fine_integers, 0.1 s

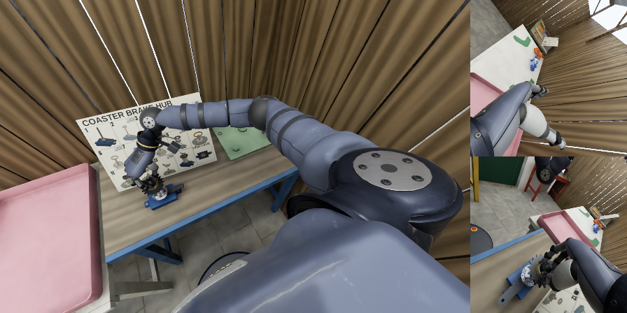R 498 24 985, -1 3 -100, -25 97 3, 13, tips 15 31 124, 25 61 126, 0 57 123, -9 41 61, -21 40 55. L 476 443 1339, 100 1 7, -2 -92 40, 96, tips 15 12 123, 21 -106 124, 4 -106 125, -13 -107 122, -28 -104 102. Base. Head -36 55. Camera 108 -44 1518, 47 -34 -82, -59 -80 0
49797,2392,98499,3954,-31102,-496,1269,1487,3133,12381,2541,6133,12575,24,5671,12277,-946,4067,6074,-2073,3989,5456,47600,44314,133868,19202,4076,20626,9600,1501,1196,12309,2112,-10566,12424,397,-10619,12530,-1257,-10690,12154,-2816,-10437,10222,0,0,0,-6359,9532

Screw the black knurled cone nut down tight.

49835,2517,98462,-1373,-31375,-505,0,2061,7146,10318,1991,3743,11464,517,4270,11576,-1048,4069,5835,-2067,3992,5297,47628,44392,133873,19206,4080,20623,9600,1501,1195,12310,2112,-10563,12425,397,-10616,12531,-1257,-10692,12153,-2816,-10435,10223,1,0,6,-6335,9536
